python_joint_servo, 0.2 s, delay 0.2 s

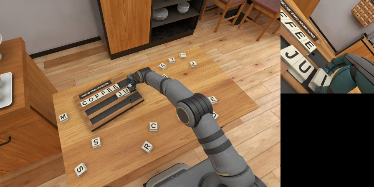R joints -2 66 4 54 2 23 -9, 699 66 53, 0 0 -100, 99 17 0, 31, tips 13 16 105, 20 60 105, 6 60 105. Torso joints 593. Base. Camera 187 256 794, 49 -24 -84, -43 -90 0
arm.servo_j([-0.032, 1.158, 0.068, 0.942, 0.038, 0.404, -0.157])
arm.gripper.move(0.031)
arm.move_thumb(0.013, 0.016, 0.105)
arm.move_index(0.020, 0.060, 0.105)
arm.move_middle(0.006, 0.060, 0.105)
torso.move(0.593)
base.move(0.000, 0.000, 0.000)

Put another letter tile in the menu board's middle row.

arm.servo_j([-0.045, 1.189, 0.052, 0.934, 0.035, 0.373, -0.140])
arm.gripper.move(0.016)
arm.move_thumb(0.015, 0.033, 0.101)
arm.move_index(0.019, 0.052, 0.103)
arm.move_middle(0.005, 0.053, 0.103)
